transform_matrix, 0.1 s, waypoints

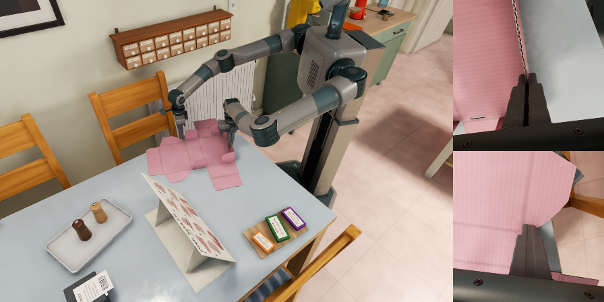R 773 -114 41, 0 0 -100, 3 -100 0, 0. L 524 27 50, 0 0 -100, -100 -3 0, 3. Base. Camera 835 1104 1100, -19 -69 -70, -97 24 2
right matrix: 0.999 0.032 -0.002 0.773 0.032 -0.999 0.001 -0.114 -0.002 -0.001 -1.000 0.041; gripper: 0.000
left matrix: 0.034 -0.999 0.001 0.524 -0.999 -0.034 0.002 0.027 -0.002 -0.001 -1.000 0.050; gripper: 0.003
base: 0.000 0.000 0.000

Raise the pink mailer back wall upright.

right matrix: 1.000 0.029 -0.002 0.755 0.029 -1.000 -0.003 -0.113 -0.002 0.003 -1.000 0.065
left matrix: 0.034 -0.999 0.000 0.523 -0.999 -0.034 0.000 0.027 0.000 0.000 -1.000 0.045; gripper: 0.000
